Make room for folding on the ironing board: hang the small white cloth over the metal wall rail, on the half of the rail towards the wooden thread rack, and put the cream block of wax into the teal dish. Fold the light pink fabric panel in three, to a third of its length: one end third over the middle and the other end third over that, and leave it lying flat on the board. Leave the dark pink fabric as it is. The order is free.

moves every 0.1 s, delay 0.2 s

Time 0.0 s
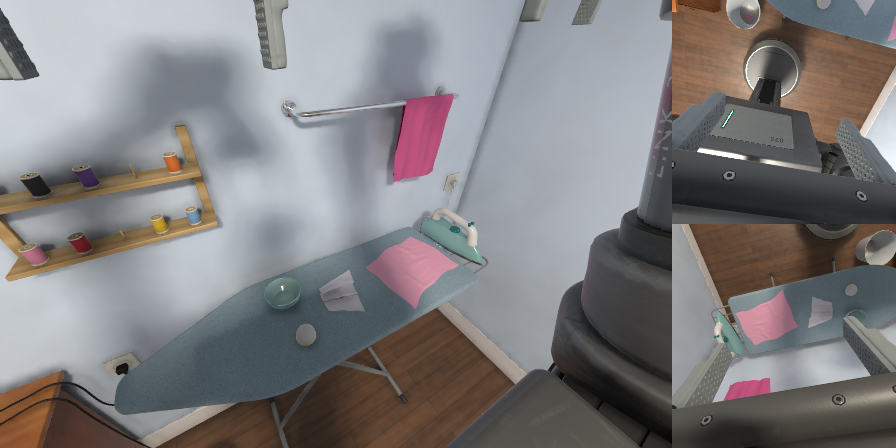C536 R569496350500600500412500452110e538468290 L477504291500600500588500548110e436469236

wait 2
R502501500
R504502500499500499500
R507503500498500498500
R509504501498500498500
R512505501497501498500
R516506501496501497500
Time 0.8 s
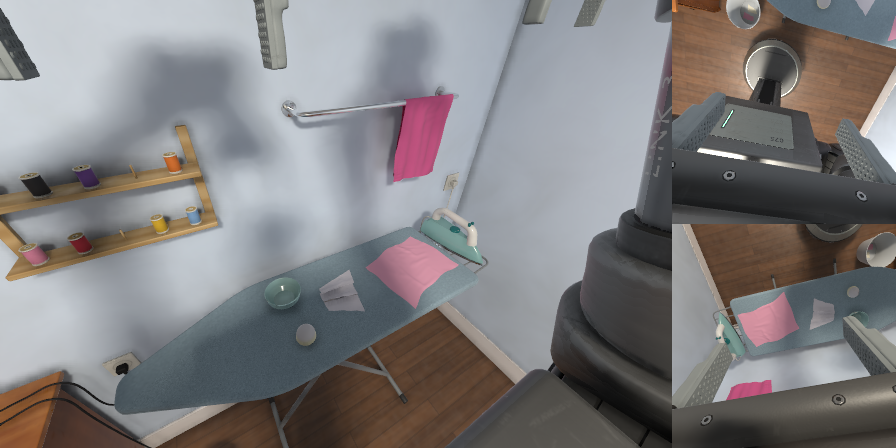C536 R570496350501600499412500452110e538468291 L477504291500600500588500548110e436469236

R518506500496501496500e497506514
R520507500495501495500e496506516
R521507499494500495500e496507516
R523508497494500494500e497507517
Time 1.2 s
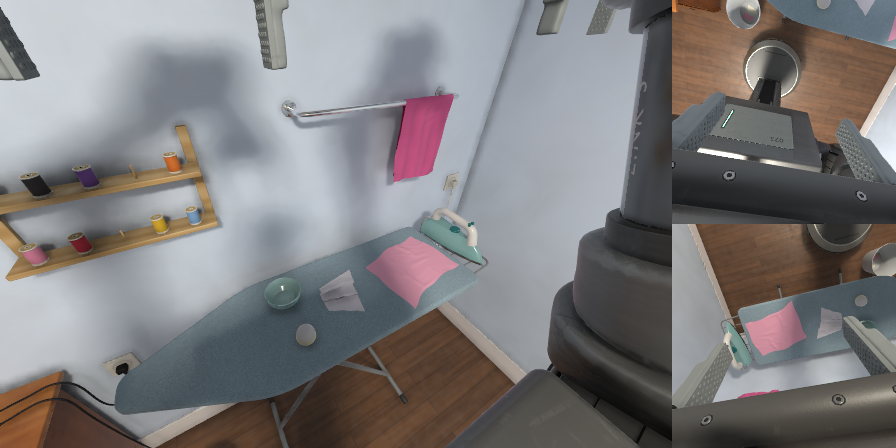C536 R577499350505600494412502453110e538470295 L477504291500600500588500548110e436470236

R526508495493501494500
R528507494492501493500
R529505492491501493500
R529504490490501493500e496514524
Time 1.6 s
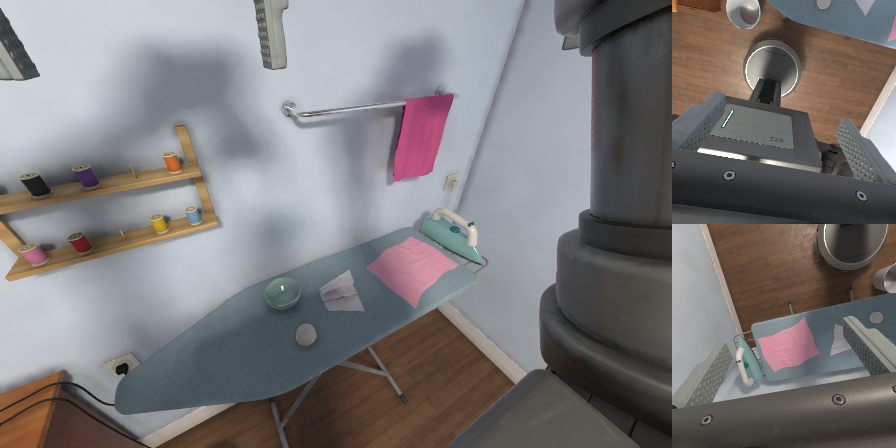C536 R588502349514598483412505454110e537474304 L477504291500600500588500548110e436469236

R529502487489501492500e496516526
R528499485488501492500e495517526
R527496483487502491500e496517526
R524493481487502491500e496519526
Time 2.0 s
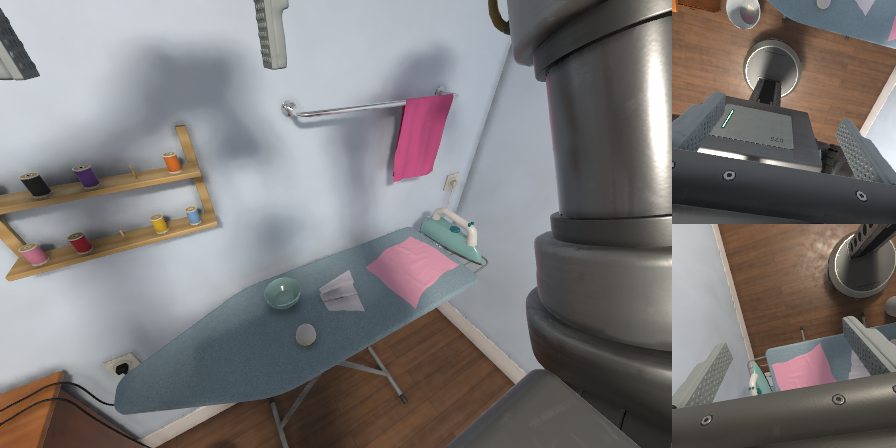C536 R598504345522593471412507454110e535478311 L477504291500600500588500548110e436469236

R521490478486502491500e495521526
R518486477485502492500e496523526
R514482476484502492500e496525527
R508478476483502491500
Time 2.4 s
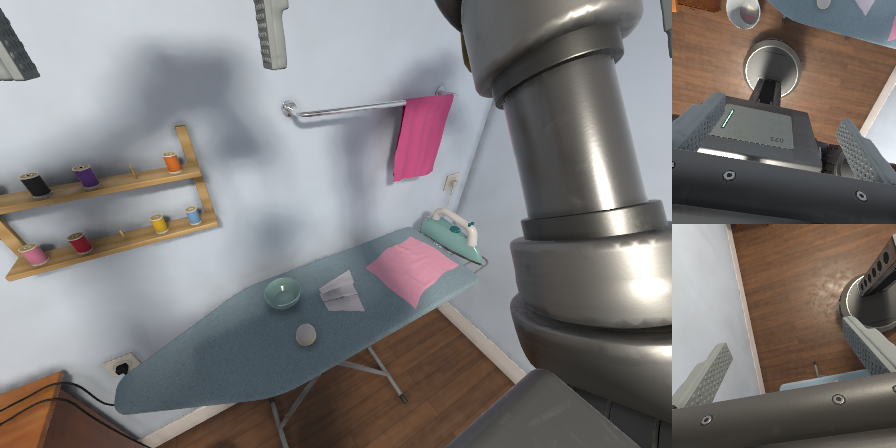C536 R610500336533581451411509455110e534488324 L477504291500600500588500548110e436470236

R501475477483503491500
R494471478483504491500
R487468479482504492500
R479467481482505492500
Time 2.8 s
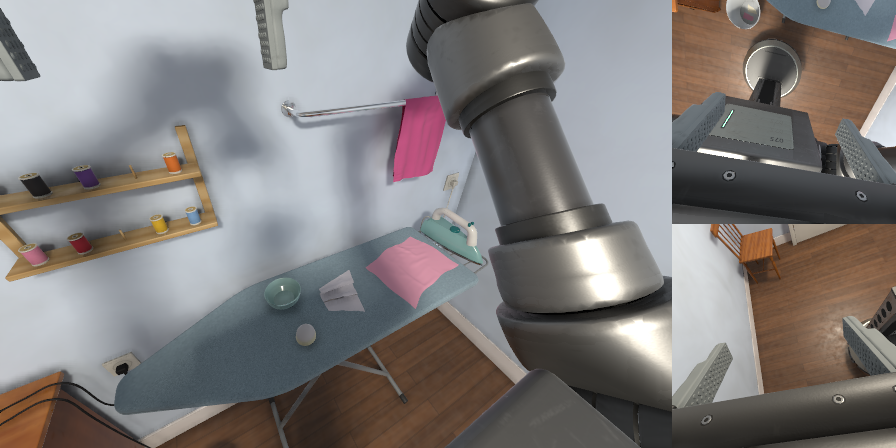C536 R612493328539566435411509456110e532496332 L477504291500600500588500548110e436469236

R471467485482505492500
R462466489481506491500
R453468493481506491500
R446472496482508491500
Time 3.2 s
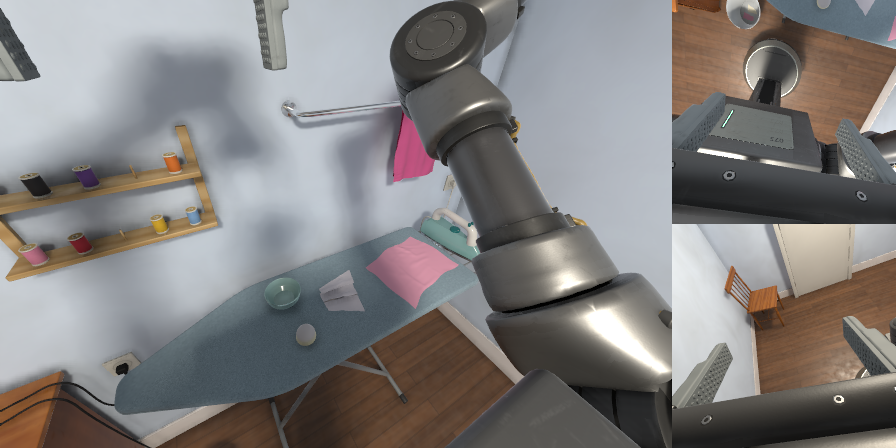C536 R602477319540539417409508460110e530513344 L477504291500600500588500548110e436469236

R444476498483510491500
R446478496483513489500
R454480492484518486500
R464482487486522484500
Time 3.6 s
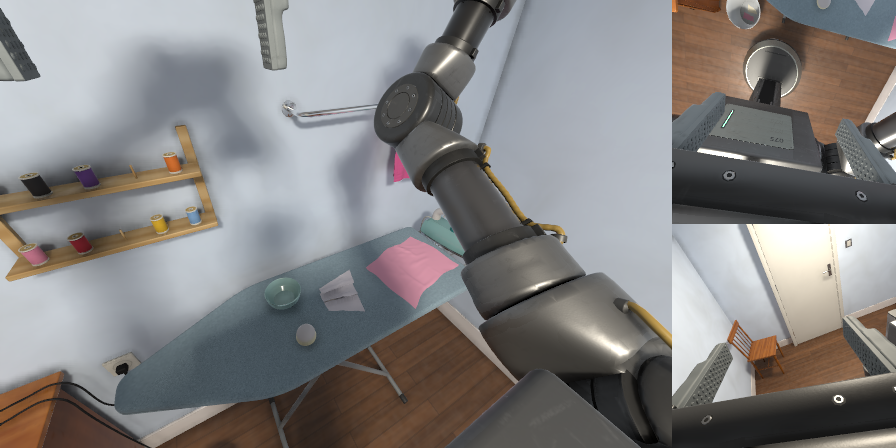C536 R581466318533512406406511468110e533531352 L477504291500600500588500548110e437469236

R474485485488524483500
R477488486489526483500
R474492491489528484500e576517498
R468497499489530484500e572512492
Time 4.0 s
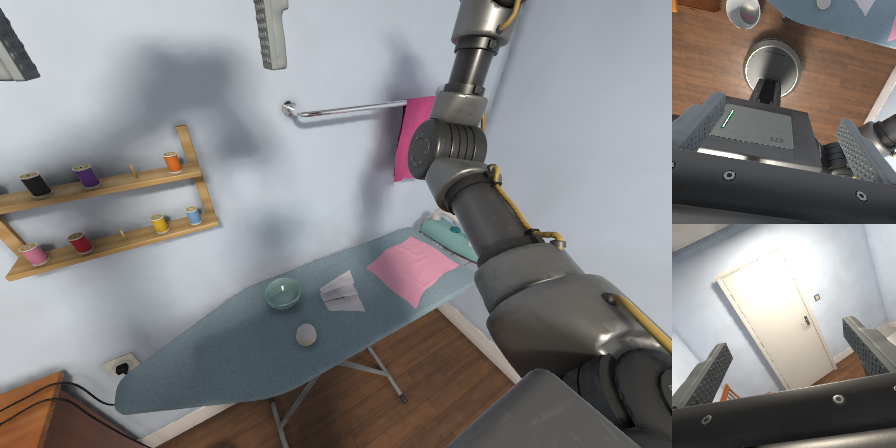C536 R565459313503489401405529493110e558542357 L477504291500600500588500548110e436469236

R463505508489533484500e571511486
R461513518489534484500e573512480
R463523528489535484500e571511474
R467533538490536483500e567508469
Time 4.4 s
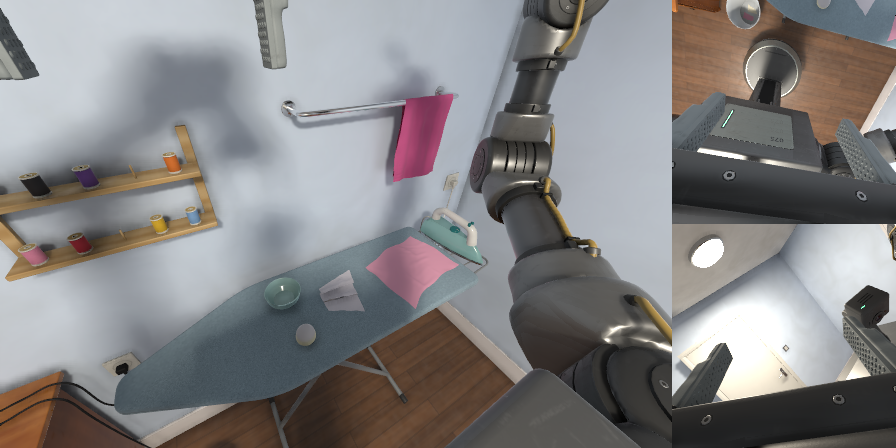C536 R551459315459478411418551525110e587548353 L477504291500600500588500548110e436469236

R470545550491538481500e565506464
R469563565492539479500e558503461
R464582576493537477500e543504468
R457591576496529477500e521502484
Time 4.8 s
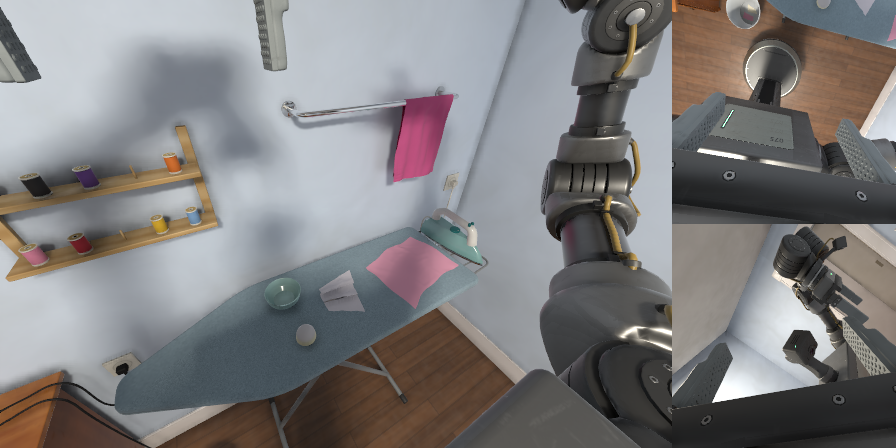C536 R538472329422481441447570548110e606551343 L477504291500600500588500548110e436469236

R450590565499518479500e500501502
R443587553501510481500e483500514
R439585540503505482500e474501521
R442585528506502482500e471501522
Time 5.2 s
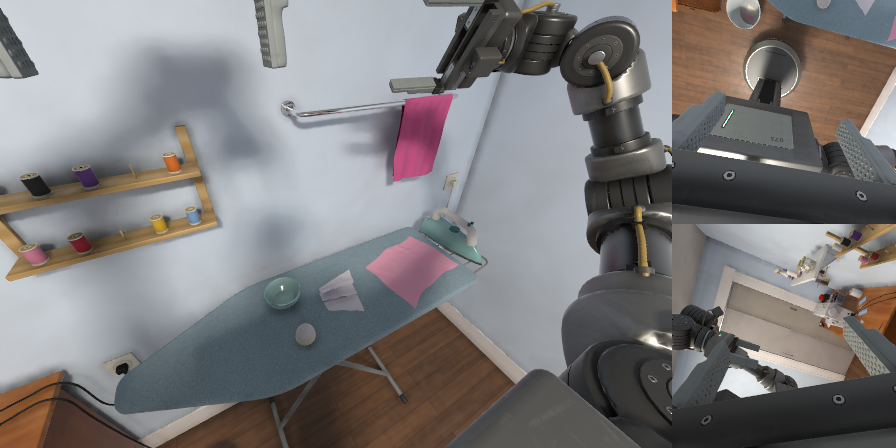C536 R521507359403505478492583555110e615552336 L477504291500600500588500548110e436470237

R448585519507500481500e469499521
R455587512508498480500e467499520
R463585507510497480500e467499517
R470586504511495480500e470497515
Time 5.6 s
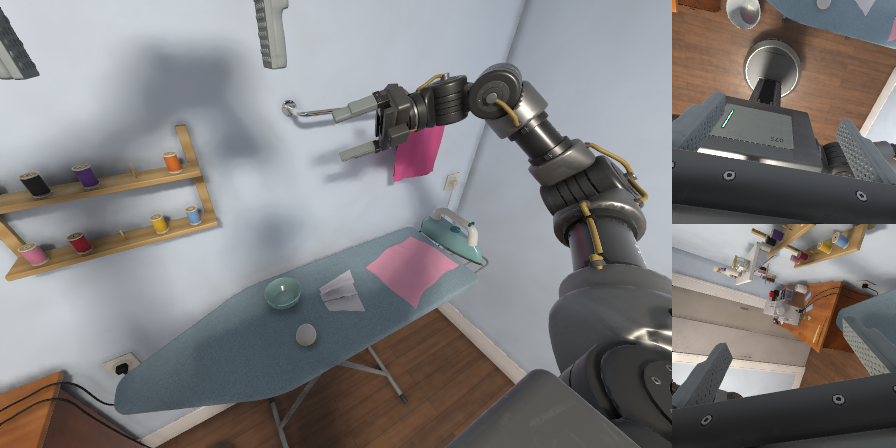C536 R498543372407531482514578560110e604552344 L477504291500600500588500548110e436470236

R478583501511494480500e472498514
R487579499511493480500e472498512
R494575496511492480500e473499511
R501569496511491481500e474499509
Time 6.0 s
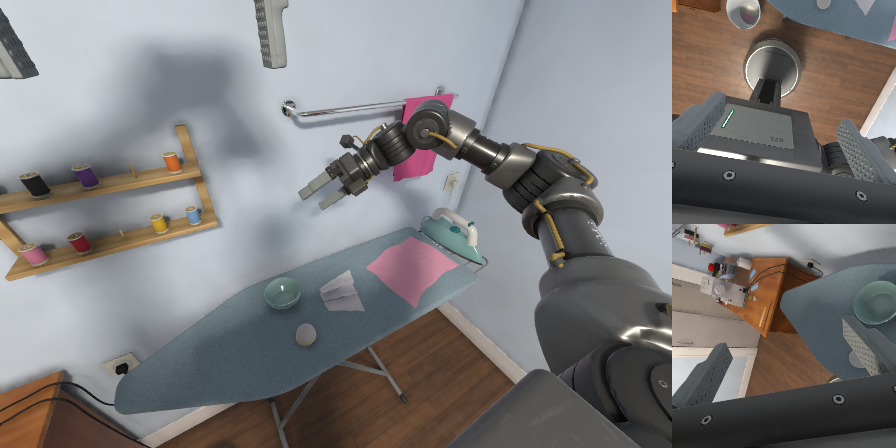C536 R485583374423561482531560574110e588552352 L477504291500600500588500548110e436470236

R507565496511490481500e475499508
R511560497510489482500e476498507
R515554498510489483500e477497505
R518548499510489484500e480497504
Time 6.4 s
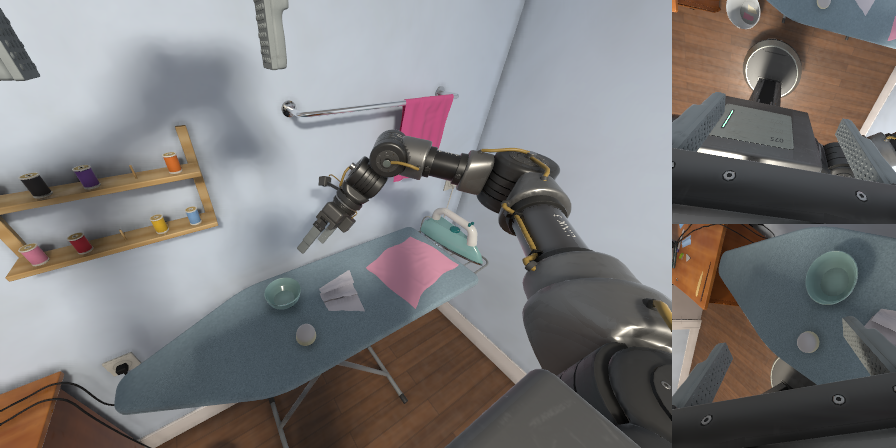C536 R485612373445582484533539586110e578552356 L477504291500600500588500548110e436470236

R520543500509489484500e480498504
R521537500508489485500e480498503
R521532502507490486500e483497503
R521527502507490487500e484498502
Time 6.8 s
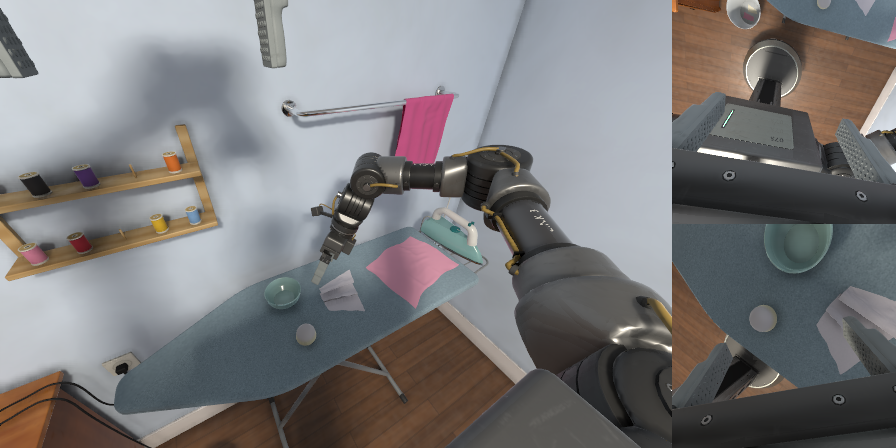C536 R493632373468594488525520595110e570551357 L477504291500600500588500548110e436470236

R520523503506491489500e487498502
R519520503505492490500e488499501 Le500499499
R517516504505493491500e490499501
R515513503504494492500e491501501
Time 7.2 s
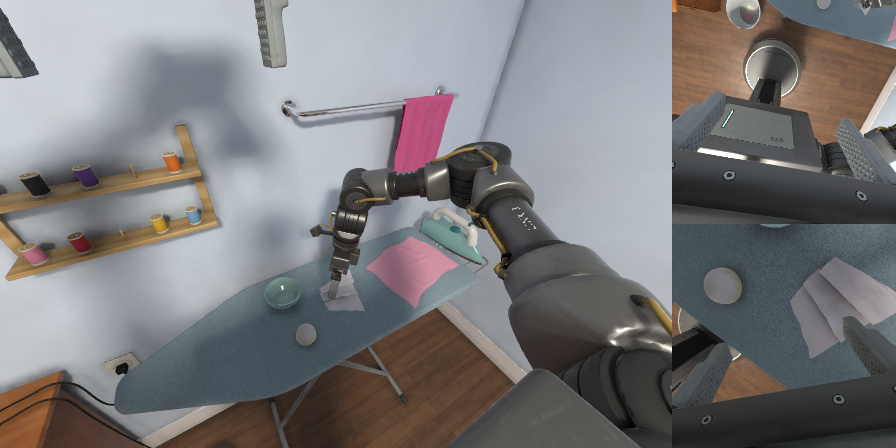C536 R502644374486599494514508599110e564551358 L477505291500600500588500548110e437469236

R512509503503494493500e492498501 Le499500500
R510507502502495494500e492497500
R508505501502497496500 Le499503501
R505502501502498498500
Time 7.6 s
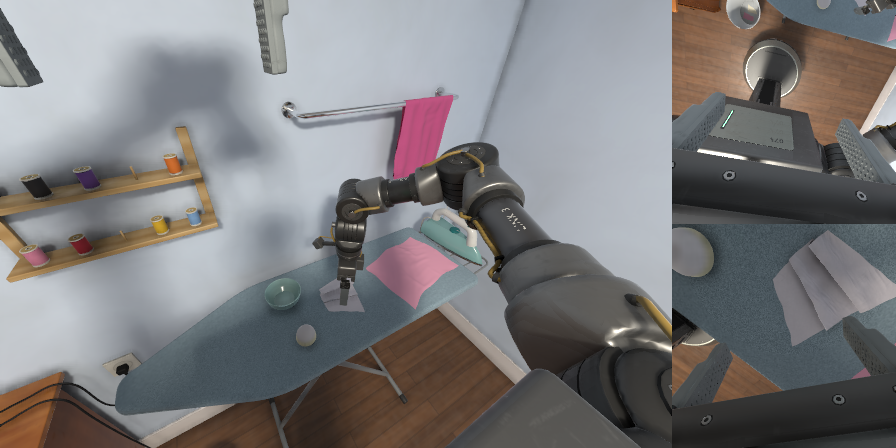C536 R507648375497600498505502600110e560551358 L477504291500600500588500548110e436470236

R502501500501499499500
R501501500
hold
hold
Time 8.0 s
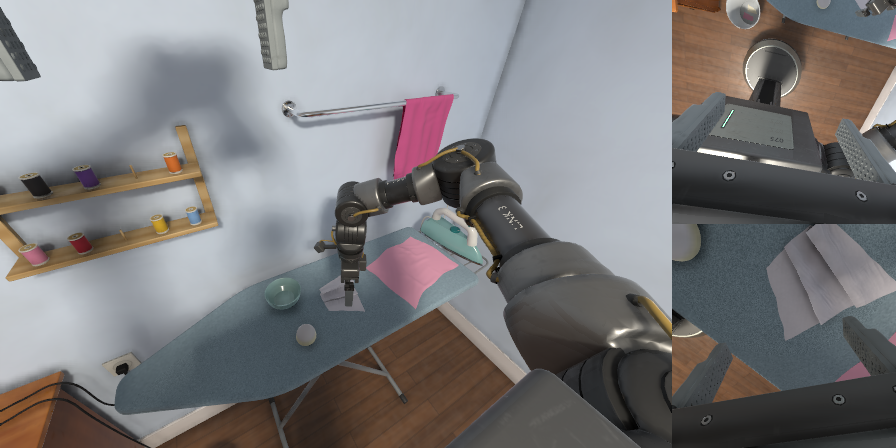C536 R509649376500600500503500600110e560550358 L477504291500600500588500548110e436469236

hold
R499510500500500500460
R499520500500500500460
R498529500500500500460
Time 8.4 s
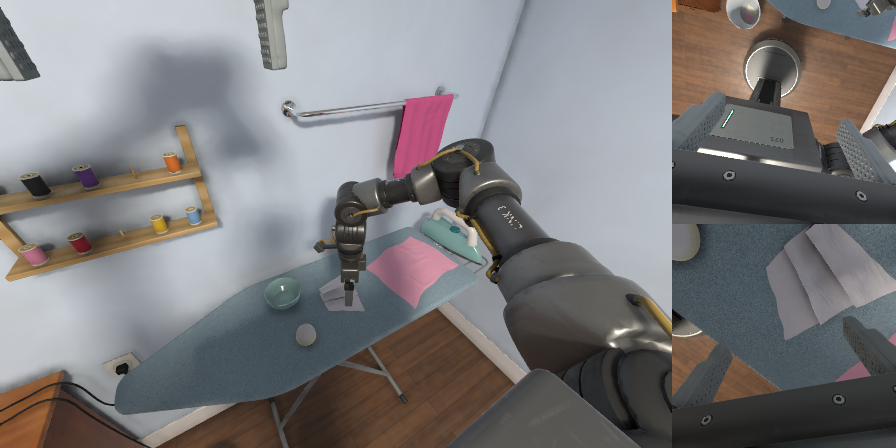C536 R509650376500600500503500600110e560551358 L477504291500600500588500548110e436469236

R498531501500500500460
R498532500500500500460
R499529500500500500468
R499522499
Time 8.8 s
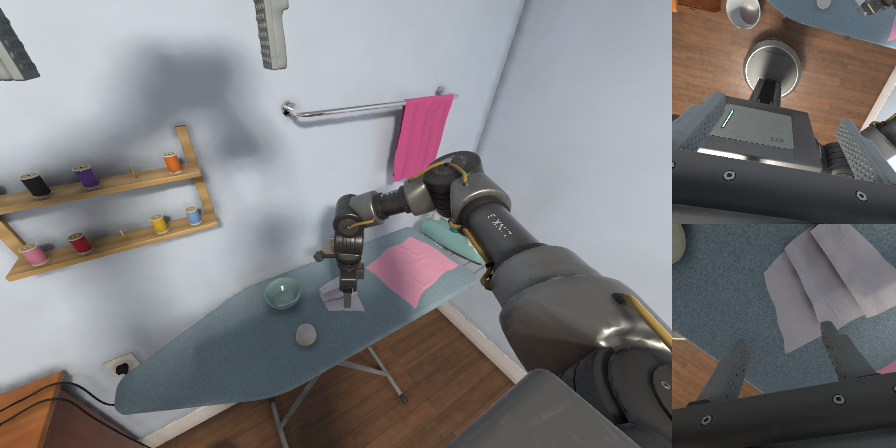C536 R509660376500600500503500600063e557557359 L477504291500600500588500548110e436469236

R500515500
R499511500
R500511500
R500510499
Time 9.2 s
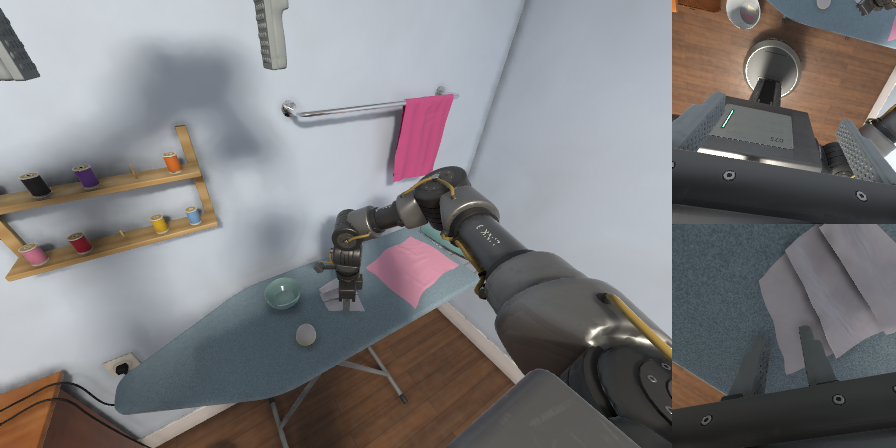C536 R508670376500600500503500600031e554565359 L477504291500600500588500548110e436469236

R500509500
hold
hold
hold
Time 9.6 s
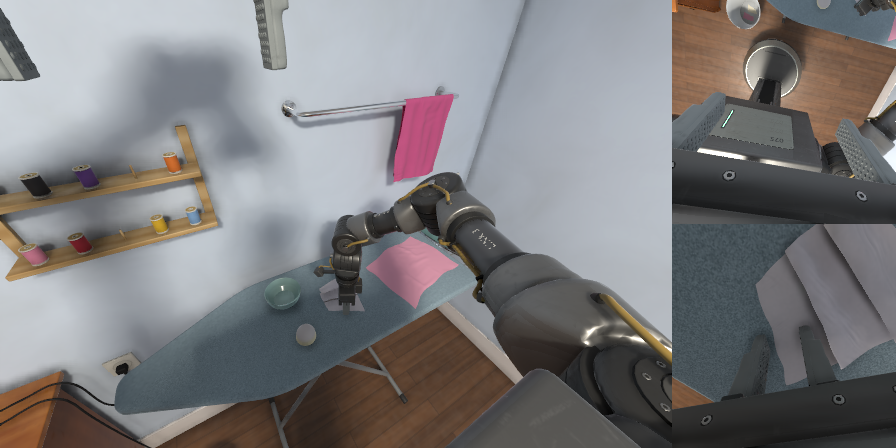C536 R508674376500600500503500600030e553567358 L477504291500600500588500548110e436469236

hold
R500503500499500500494
hold
hold
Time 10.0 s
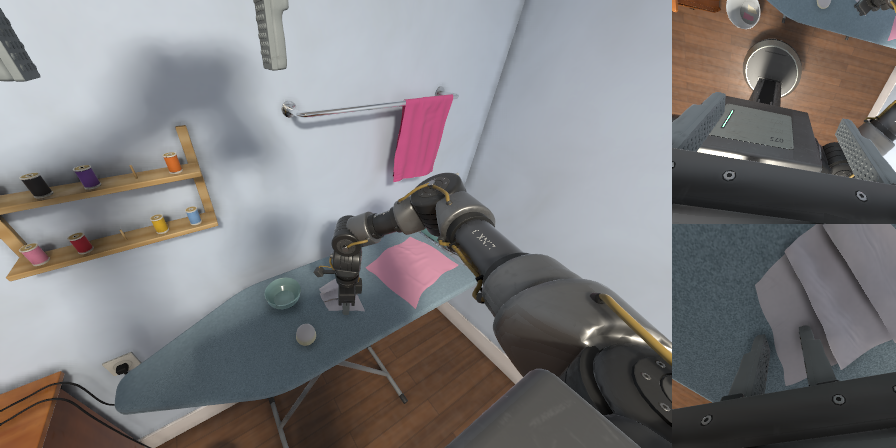C536 R508674376500600500503500600030e553567359 L477504291500600500588500548110e436469236

hold
R500503499500500500490
R500503499500500500490
R501503497499500500503
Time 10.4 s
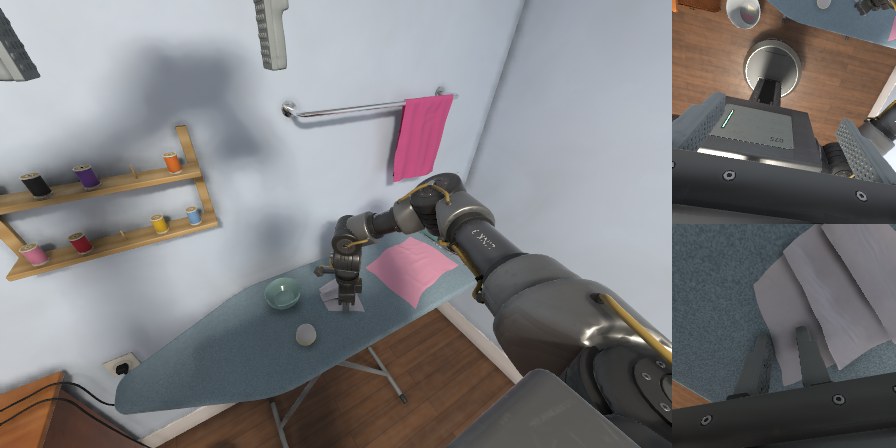C536 R508674377500600501503499600018e553567359 L477504291500600500588500548110e436469236

hold
R501503498499500500496
hold
hold
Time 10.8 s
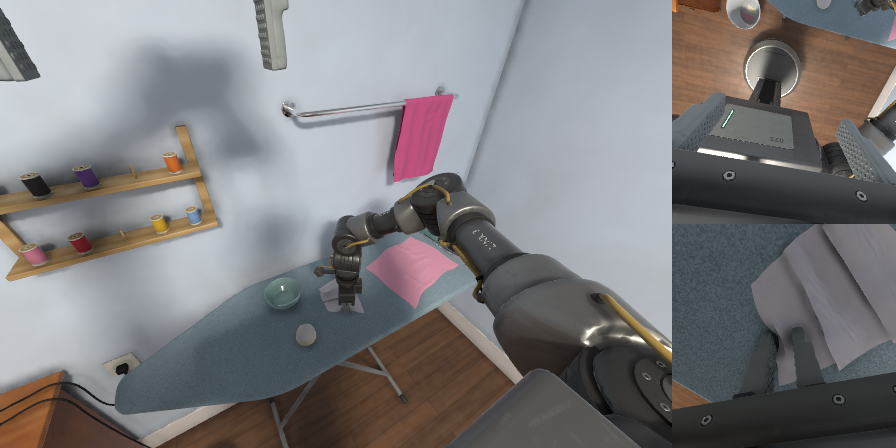C536 R508674376500600501503499600018e554567359 L477504291500600500588500548110e436469236

hold
R500503498499500500496
hold
R501503498499500500503
